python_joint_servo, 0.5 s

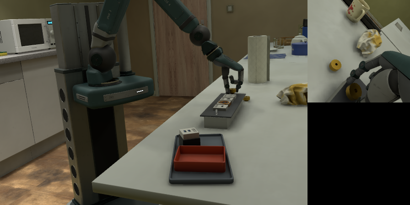R joints -39 18 122 3 0, 451 330 59, 0 0 -100, 78 62 0, 6, tips -2 31 125, 32 61 126, 7 44 70. Torso joints 470. Base. Camera 1216 -565 318, -80 55 -24, 58 81 -8
arm.servo_j([-0.672, 0.316, 2.123, 0.059, -0.002])
arm.gripper.move(0.006)
arm.move_thumb(-0.002, 0.031, 0.125)
arm.move_index(0.032, 0.061, 0.126)
arm.move_middle(0.007, 0.044, 0.070)
torso.move(0.470)
base.move(0.000, 0.000, 0.000)

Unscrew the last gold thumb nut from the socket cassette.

arm.gripper.move(0.014)
arm.move_thumb(0.015, 0.028, 0.124)
arm.move_index(0.015, 0.064, 0.125)
arm.move_middle(0.007, 0.044, 0.071)
